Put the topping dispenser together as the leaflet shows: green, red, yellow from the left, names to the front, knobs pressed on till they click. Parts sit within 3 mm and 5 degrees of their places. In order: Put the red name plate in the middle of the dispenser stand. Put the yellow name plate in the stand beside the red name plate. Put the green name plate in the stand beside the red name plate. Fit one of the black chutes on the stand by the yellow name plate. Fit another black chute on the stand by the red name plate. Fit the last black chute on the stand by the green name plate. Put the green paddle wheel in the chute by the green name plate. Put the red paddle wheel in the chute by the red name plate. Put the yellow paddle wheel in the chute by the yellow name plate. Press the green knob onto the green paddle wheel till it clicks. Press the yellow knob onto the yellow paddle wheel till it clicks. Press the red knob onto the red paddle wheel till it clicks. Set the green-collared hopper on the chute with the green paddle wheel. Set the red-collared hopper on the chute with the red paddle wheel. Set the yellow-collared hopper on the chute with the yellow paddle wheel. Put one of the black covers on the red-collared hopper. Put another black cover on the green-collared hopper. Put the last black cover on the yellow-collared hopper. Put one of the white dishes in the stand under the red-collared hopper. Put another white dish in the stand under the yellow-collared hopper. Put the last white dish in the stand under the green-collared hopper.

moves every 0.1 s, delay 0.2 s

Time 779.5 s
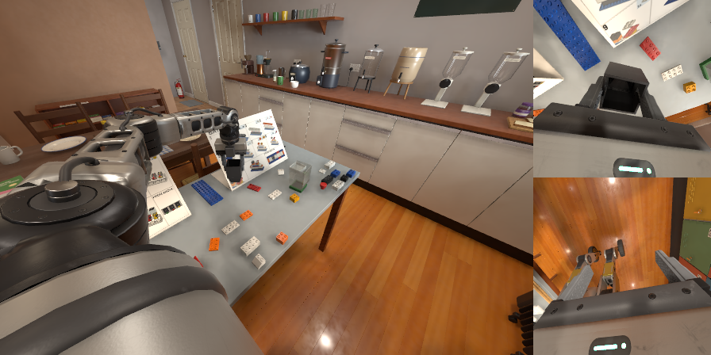C538 R586583224500600500570500429110e605530154 L467607401500600501600500504057e432541338 E545538

L492451503500483500500
L491451503500483500500
L491451504500483500500
L492452504500484500500
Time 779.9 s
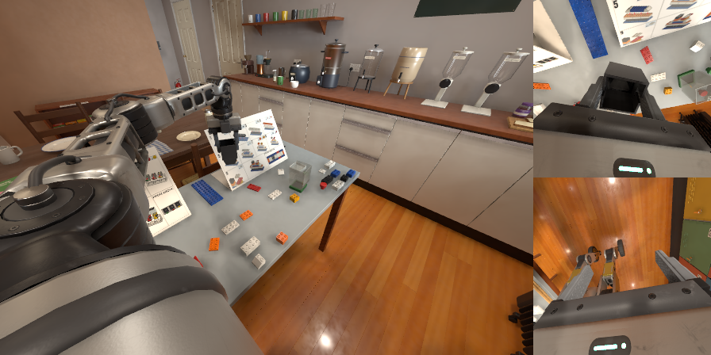C538 R586583224500600500570500429110e605530154 L463582402500600501595500532057e430535338 E545538

L493457503499486500500
L494464503499488500500
L496475502500491501500
L497485501500494501500
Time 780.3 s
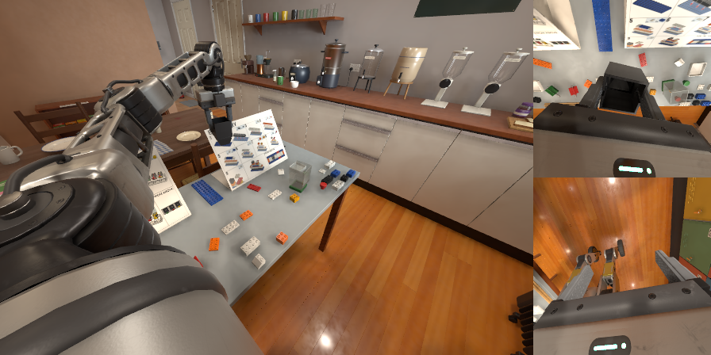C538 R586583224500600500570500429110e605530154 L459562404501600500585500553057e434529340 E545538

L498493501
hold
hold
hold
